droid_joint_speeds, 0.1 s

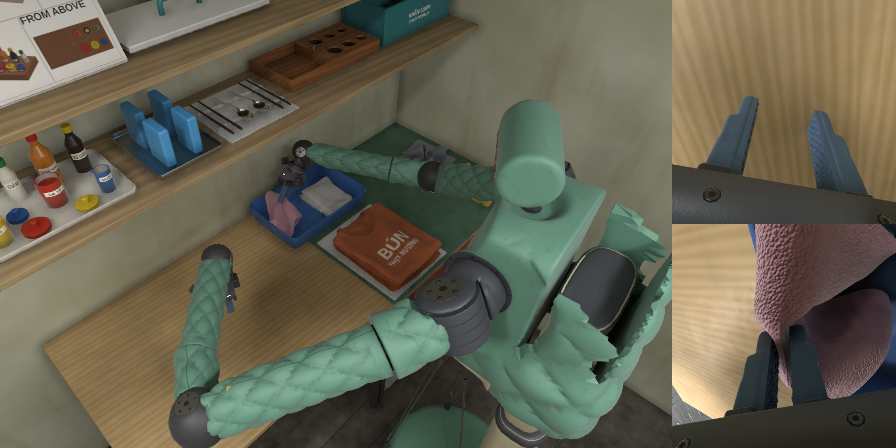R joints 52 24 -47 62 81 -75 25, 973 -140 146, 5 58 -81, -7 -81 -59, 10. L joints 63 57 -79 104 72 -81 -70, 738 340 182, 0 -1 -100, 89 -45 1, 39. Torso joints 872. Base. Camera -99 831 1440, 45 -55 -71, -77 -64 0

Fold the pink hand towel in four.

[-0.10, 0.04, 0.09, -0.14, 0.25, 0.10, -0.31, 0.95, 0.01, 0.00, 0.00, 0.01, 0.01, -0.01, 0.00, 0.65, -0.006, 0.000, 0.000, 0.00]
